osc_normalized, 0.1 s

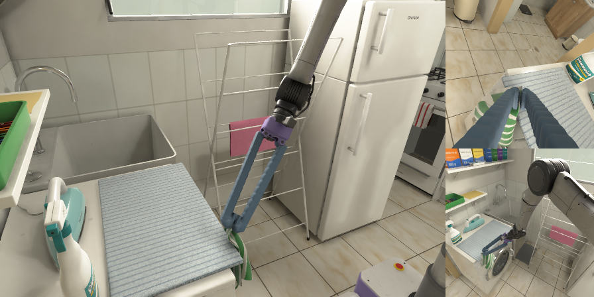R 197 889 916, -34 63 -70, 49 75 44, 2. Camera -333 1159 1448, 81 -36 -46, -41 -91 0

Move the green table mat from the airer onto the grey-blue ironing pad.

[0.077, 0.062, -0.003, -0.054, 0.045, -0.038, 1.00]
